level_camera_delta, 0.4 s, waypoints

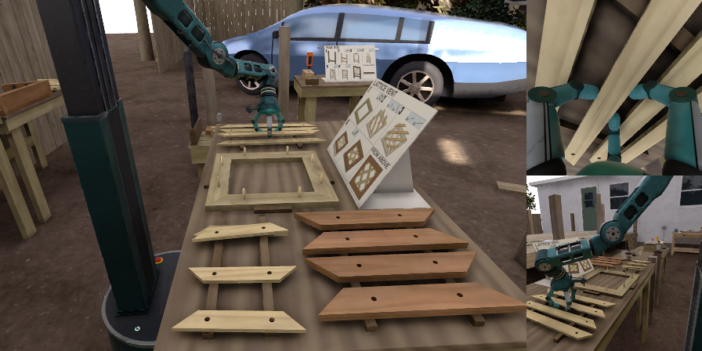R 16 455 1290, 0 100 0, -5 0 100, 48, tips 0 -33 139, 27 16 140, -28 16 140. Base. Camera 1321, -1 45 90, 100 1 0

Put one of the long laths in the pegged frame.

R503459460500486499485t500503499i498499500m502499500 B500500500
